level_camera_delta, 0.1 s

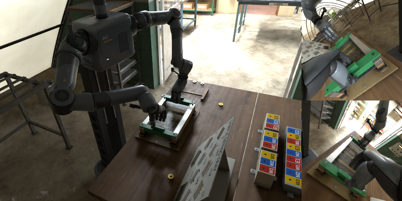R -19 757 899, 0 100 0, 43 0 90, 40, tips 17 18 124, 26 75 124, 6 75 124, -15 75 121. L 114 801 1158, 1 100 -2, 49 1 87, 22, tips 16 -27 123, 25 -65 125, 6 -66 125, -14 -65 121. Base. Camera 893, -4 57 82, 100 6 0

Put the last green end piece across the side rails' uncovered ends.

R500500500500500500501t500500500i500500500m500499500r500500500 L504501498500500500485t502471489i499517494m500509497r500505499 B500500500
